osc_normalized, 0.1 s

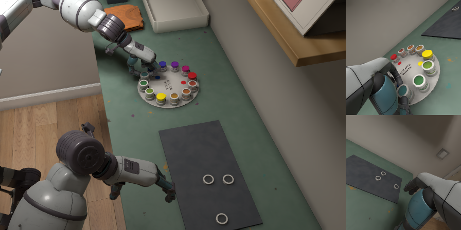R 680 -306 227, 0 0 -100, 100 0 0, 119, tips 21 -14 152, 30 130 154, 6 130 155. L 686 370 37, 2 0 -100, -100 8 -2, 19, tips 25 -30 134, 26 -84 136, 9 -55 79. Base. Camera 732 -805 1088, 4 67 -74, 100 -6 0

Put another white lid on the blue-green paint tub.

[0.000, 0.000, 0.000, 0.000, 0.000, 0.000, -1.00, 0.000, 0.000, 0.000, 0.000, 0.000, 0.000, 0.000, 0.000, 0.000, 0.000, 0.000, 0.000, 0.000, 0.000, 0.000, 0.62, 0.000, 0.020, 0.000, 0.000, -0.020, -0.007, 0.000, 0.000, 0.000, 0.000, 0.000, 0.000]
